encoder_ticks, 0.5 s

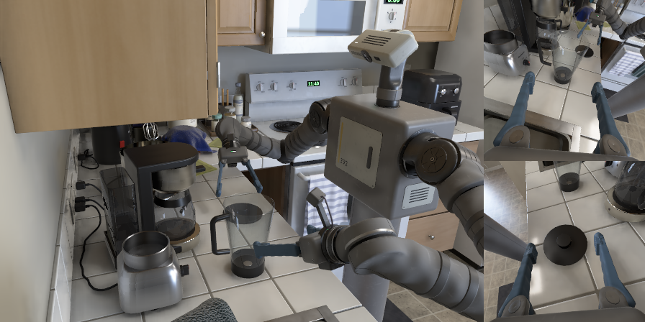R joints -8 50 19 129 -110 106 -82, 358 -254 983, 13 78 -61, 99 -17 0, 124. L joints 25 65 -12 117 -82 83 -73, 441 214 1090, 11 -88 -46, -99 -13 0, 124. Camera 811 843 1559, -36 -86 -37, -92 38 1
1957,2615,2269,3512,799,3251,1115,124,2330,2790,1913,3378,1118,2997,1212,124

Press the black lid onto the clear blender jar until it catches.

1965,2575,2194,3522,743,3213,1132,86,2330,2790,1914,3378,1118,2997,1213,124
